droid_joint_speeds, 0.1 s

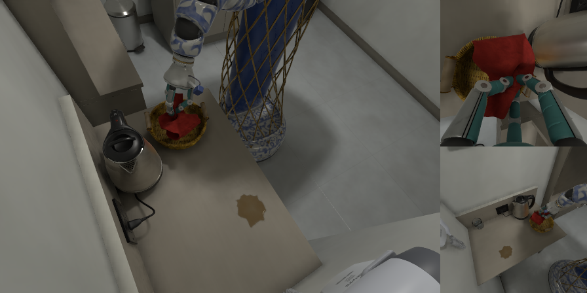R joints 84 -3 15 34 39 -32 56, 242 -663 128, 28 -36 -89, -42 -88 22, 4, tips 0 -8 146, 9 6 148, -8 8 146. Torso joints 835. Camera 663 -805 736, -35 31 -88, 48 87 11

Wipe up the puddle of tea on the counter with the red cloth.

[-0.46, 0.00, -0.09, 0.03, -0.26, -0.06, 0.22, 0.81, 0.000, 0.000, 0.000, 0.000, 0.000, 0.000, 0.000, 0.000, 0.000, 0.000]
